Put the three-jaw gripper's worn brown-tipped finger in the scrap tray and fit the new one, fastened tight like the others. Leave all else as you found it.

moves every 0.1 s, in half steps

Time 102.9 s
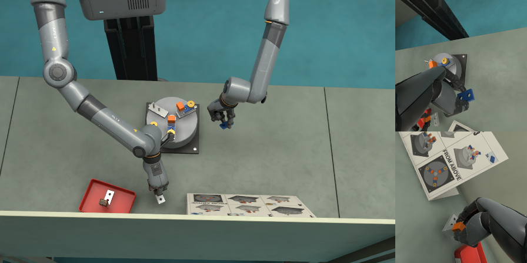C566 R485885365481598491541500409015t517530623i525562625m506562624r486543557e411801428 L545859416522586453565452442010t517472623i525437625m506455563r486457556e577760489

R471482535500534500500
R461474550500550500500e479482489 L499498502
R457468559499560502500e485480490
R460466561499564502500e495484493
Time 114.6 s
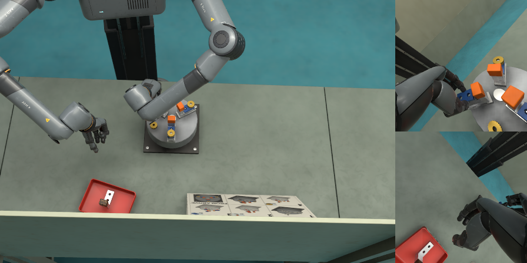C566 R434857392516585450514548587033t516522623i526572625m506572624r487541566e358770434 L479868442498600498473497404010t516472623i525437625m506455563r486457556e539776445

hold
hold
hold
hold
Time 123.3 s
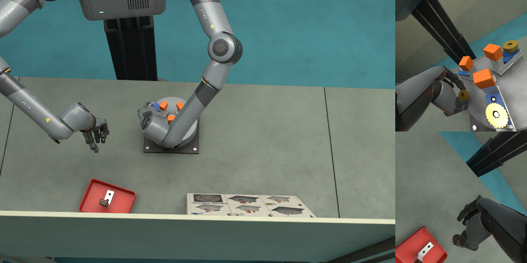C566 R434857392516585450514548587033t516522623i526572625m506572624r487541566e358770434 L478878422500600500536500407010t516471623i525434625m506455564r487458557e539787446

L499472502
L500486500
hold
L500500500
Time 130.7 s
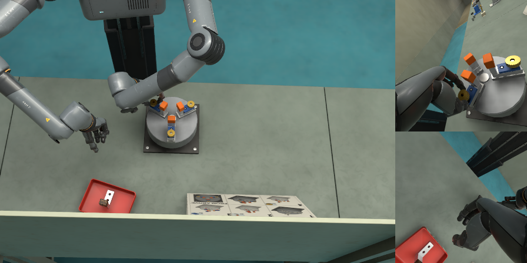C566 R434857392516585450514548587033t516522623i526572625m506572624r487541566e358770434 L478872443500600500409500459009t516471623i525434625m506456568r487460559e522773439

L500500500500524500500
Lm500500497r500499498
hold
L500500500500498500500t503488497i499512496r500499499
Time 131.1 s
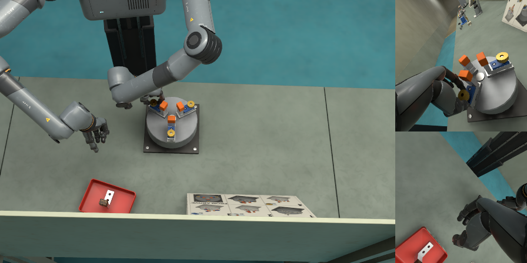C566 R434857392516585450514548587033t516522623i526572625m506572624r487541566e358770434 L478872443500600500405500469009t515471623i525434625m506456564r487459557e520772438

L500500500500494500500t501496499i500504499m500500501r500500501
L500498500500486500500t500501500i500499500
L500498500500452500500t500501500i500499500
L498500499500416500500t500502500i500498500
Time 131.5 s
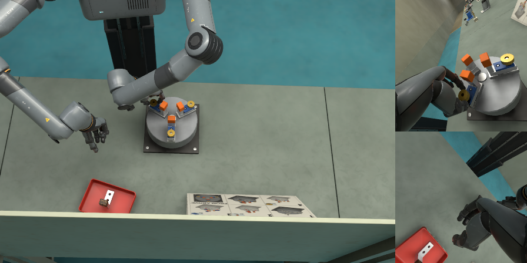C566 R434857393516585450514548587033t516522623i526572625m506572624r487541566e358770434 L478872443500600500412500453012t515472623i525432625m506456565r487458558e522773439

L499500497500400500500t500502500i500498500
L500500496499398502500t501503500i500497500e554524518
L499500497499396502500t501503500i500498500m500500501r500501501
L499502497499396502500t501503500m500500505r500501504
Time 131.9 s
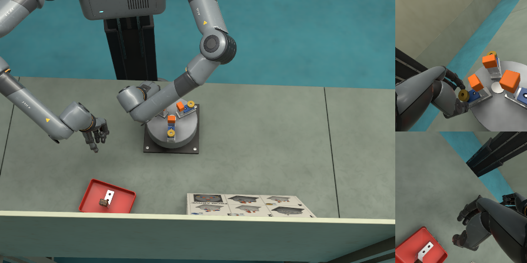C566 R434857392516585450514548587033t516522623i526572625m506572624r487541566e358770434 L478872442500600500458500409016t515475623i526429625m506456565r487459558e534779443

L499502497500396500500m500500506r500501506
L500500496500404500500m500500506r500500506
L499498497499440502500t501501501m500500505r500500504
L500500500
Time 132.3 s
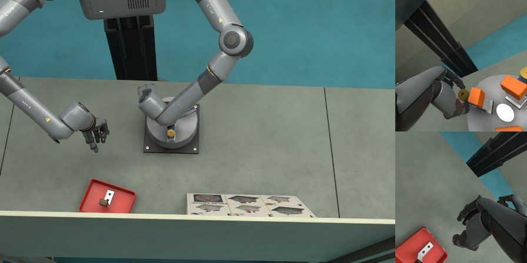C566 R434857392516585450514548587033t516522623i526572625m506572624r487541566e358770434 L478872441501600500531500405018t516477623i526429625m506456573r487460565e547781450

Lr500500501
L498500499500500500500r500500501
hold
Lt500496500i500503500
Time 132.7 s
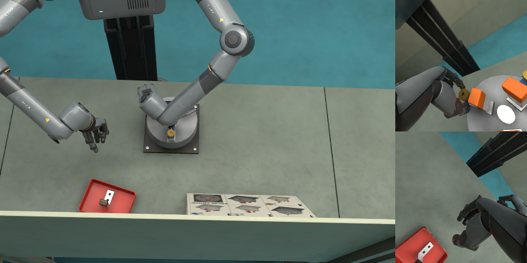C566 R434857392516585450514548587033t516522623i526572625m506572624r487541566e358770434 L477872441500600500532500405019t517478624i526429625m506456574r487460566e548781450

Lt500494500i500505500
L501500503500502500500t500494500i500505500
L499500502500504500500t500495500i500500499
Li500499500
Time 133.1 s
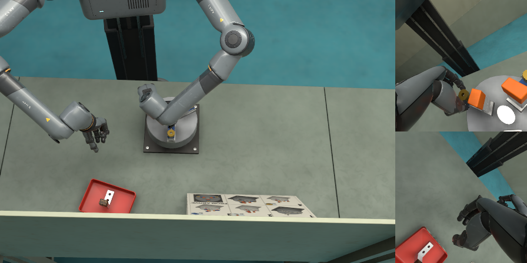C566 R434857393516585450514548587033t516522623i526572625m506572624r487541566e358770434 L477872441500600500531500405012t517472624i525432625m506456574r487460567e547781450

L498500499500502500500t500494498i499508498r500500499
L500500500500510500500t501488496i499515497m500500497r500500497
L501500503500542500500t501483494i498519494
L500498504500578500500m500500497r500500497
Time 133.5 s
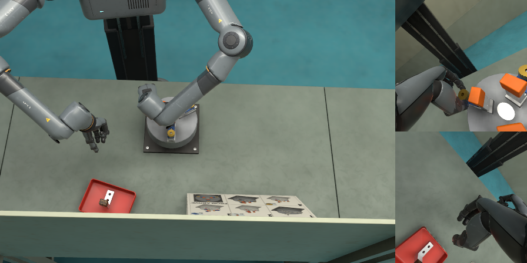C566 R434857393516585450514548587033t516522623i526572625m506572624r487541566e358770434 L478872441500600500518500402009t516470623i525433625m506456572r487460564e545781448

L500498504500598500500t503484495m500500497r500500497
L500498504500604500500i499516495m500500497r500500497e424478464
L500498504500606500500t505483495m500500497r500500497
L503498504500606500500
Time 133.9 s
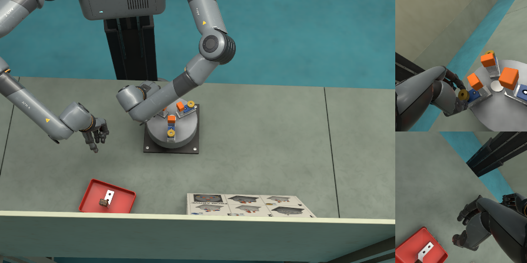C566 R434857392516585450514548587033t516522623i526572625m506572624r487541566e358770434 L478872442499600500445500416009t515470623i525434625m506456569r487460560e530777441

L503498504498606499500m500500497r500499497
L504498502498598499500
L502498501499560497500m500500497
L500498500501522498500r500499499
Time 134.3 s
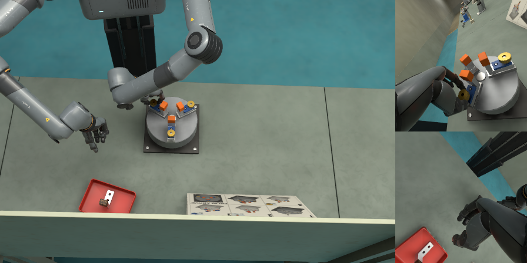C566 R434857393516585450514548587033t516522623i526572625m506572624r487541566e358770434 L478872443500600500406500467009t516470623i525434625m506456565r487459558e520772438

hold
Lm500499499r500499499
Lt503487496i499513496
L500498500498496499500t501496499i500504499m500501500
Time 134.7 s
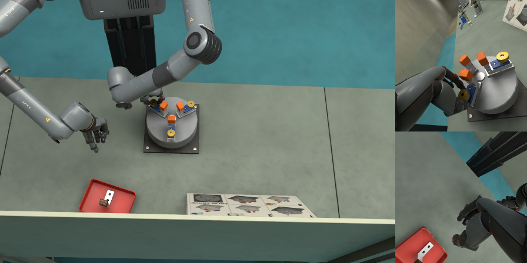C566 R434857392516585450514548587033t516522623i526572625m506572624r487541566e358770434 L478872443500600501405500468010t516471623i525434625m506455564r486457557e520772438

L501498498500486500500t500501500i500499500m500501501r500501501
L499498497499452502500t500501500i500499500
L499500497499416502500t500502500i500498500
L498502499500398500500t501502500i500498500
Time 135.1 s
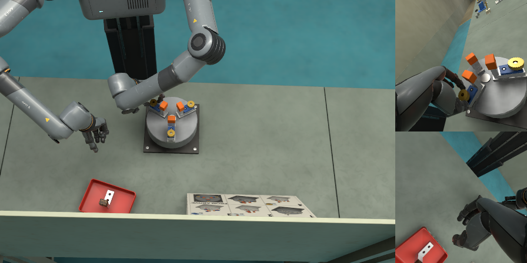C566 R434857392516585450514548587033t516522623i526572625m506572624r487541566e358770434 L478872442500600500421500438013t515473623i526431625m506456565r487458557e525775440

L499502497500398500500t500504500i500497500
L499500497500398500500t500504500i500498500m500500502r500500502
L499500497499396502500t501504500i500500499m500500506r500501505e567512527
L499500497499396502500t501502500i500501500m500500506r500501505
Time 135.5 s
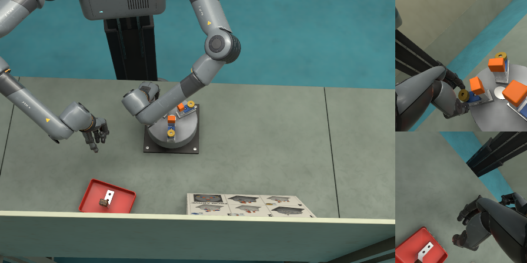C566 R434857392516585450514548587033t516522623i526572625m506572624r487541566e358770434 L477872441501600500486500401018t516477623i526429625m506456567r487459560e538780444

L499500497499404502500m500500506r500501505
L501500498501440503500m500500504r500500504
L502500501501478503500m500500503r500500503
Lm500500502r500500502
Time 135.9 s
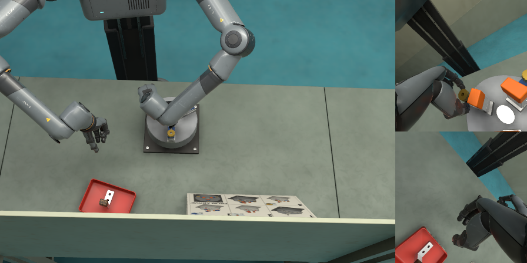C566 R434857393516585450514548587033t516522623i526572625m506572624r487541566e358770434 L478872441500600500532500405018t517478623i526429625m506456573r487460565e548781450

L497500501500500500500
hold
L500500500
Lt500498500i499503500
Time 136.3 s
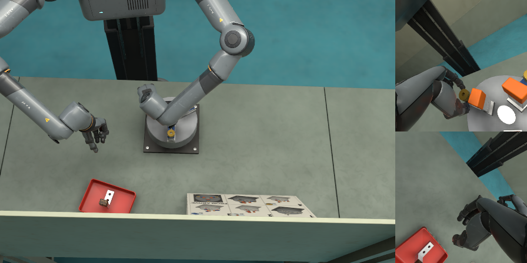C566 R434857392516585450514548587033t516522623i526572625m506572624r487541566e358770434 L477872441500600500532500405018t517478623i526429625m506456575r487460566e548781450

L500500500500502500500t500496500i499506500
Lt500496500
L500500500500502500500t500496500i500500499
L500500500500504500500t500496500i500500499
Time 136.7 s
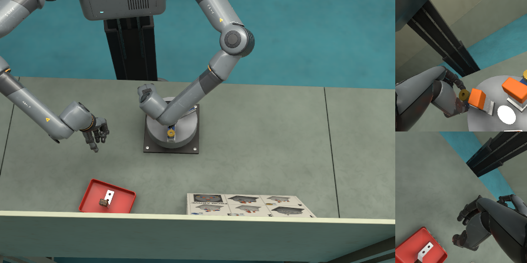C566 R434857393516585450514548587033t516522623i526572625m506572624r487541566e358770434 L477872441500600500531500405013t517473623i525432625m506456575r487460566e547781450

hold
L500500500500510500500t500501500
L501500503500542500500t500495499i499507499m500500499r500500499
L500500504500576500500t501489497i499513497m500500497r500500497
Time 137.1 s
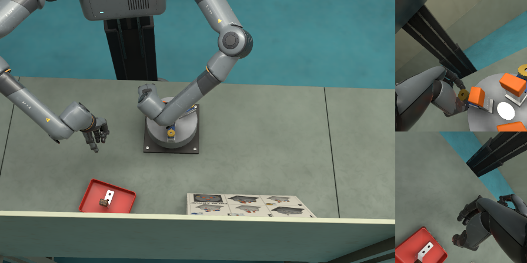C566 R434857392516585450514548587033t516522623i526572625m506572624r487541566e358770434 L478872441500600500517500401012t517472623i525432625m506456575r487460566e544781448

L498500504498596499500t502484495i499516495
L498500504498604499500m500500497r500500497
L500500504500606500500t503484495i499516495m500500497r500500497
L503498504501606498500m500500497r500500497
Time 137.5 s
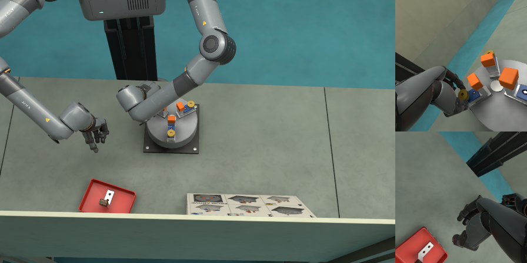C566 R434857392516585450514548587033t516522623i526572625m506572624r487541566e358770434 L478872442499600500446500416009t516471623i525434625m506456570r487460562e530778441

L503498504500606500500m500500497r500500497
L503498504500600500500t503484496m500500497r500500497
L501498503498562499500
L500498500498522499500m500500497r500499498
